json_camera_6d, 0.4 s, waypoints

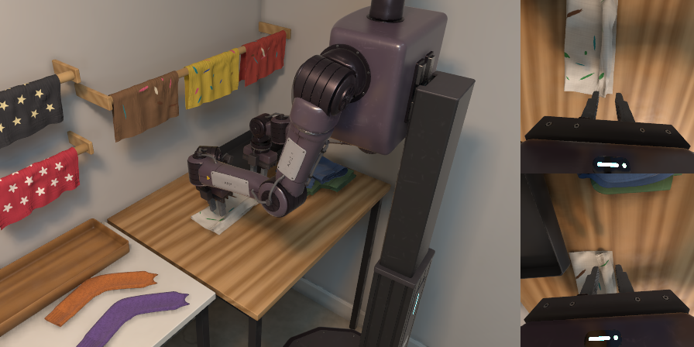R -8 25 1686, -7 87 49, 79 35 -51, 30. L -134 113 1539, 7 76 64, 79 35 -51, 30. Base. Camera 1822, 3 -84 -54
{"right": {"position": [-0.008, 0.025, 1.686], "rotation": [0.614, -0.350, 0.707, 0.786, 0.353, -0.507], "gripper": 0.030}, "left": {"position": [-0.134, 0.113, 1.539], "rotation": [0.614, -0.544, 0.572, 0.786, 0.353, -0.507], "gripper": 0.030}, "base": [0.000, 0.000, 0.000]}

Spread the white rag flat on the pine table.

{"right": {"position": [-0.017, 0.078, 1.726], "rotation": [0.612, -0.340, 0.714, 0.786, 0.358, -0.504], "gripper": 0.030}, "left": {"position": [-0.144, 0.169, 1.579], "rotation": [0.616, -0.526, 0.586, 0.785, 0.356, -0.506], "gripper": 0.030}, "base": [0.000, 0.000, 0.000]}
